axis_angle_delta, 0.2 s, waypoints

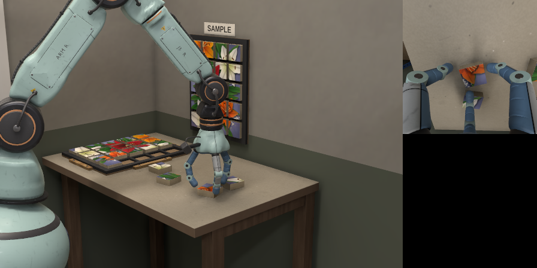R 390 -190 33, 0 0 -100, 45 89 0, 72, tips 0 -44 147, 38 22 146, -38 22 146. Base. Camera -568 -1231 542, 64 72 -26, 75 -67 -1

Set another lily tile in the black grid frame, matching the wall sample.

position: 0.0 0.0 -1.0; rotation: -0.14 -0.28 -0.95 0.3; gripper: 6.3; thumb: 0.0 0.5 0.0; index: -0.4 -0.2 0.0; middle: 0.4 -0.2 0.0
